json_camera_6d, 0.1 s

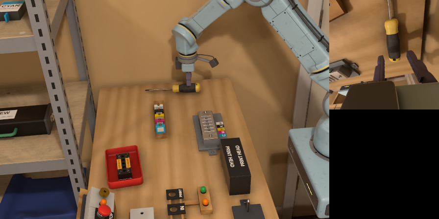R 86 -100 1598, 7 82 57, 7 -58 81, 46. Base. Camera 1755, -7 -82 -57
{"arm": {"position": [0.086, -0.100, 1.598], "rotation": [-0.996, 0.016, 0.092, 0.066, -0.576, 0.815], "gripper": 0.046}, "base": [0.000, 0.000, 0.000]}

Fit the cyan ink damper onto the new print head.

{"arm": {"position": [0.071, -0.094, 1.556], "rotation": [-0.980, 0.167, -0.110, -0.186, -0.553, 0.812], "gripper": 0.042}, "base": [0.000, 0.000, 0.000]}
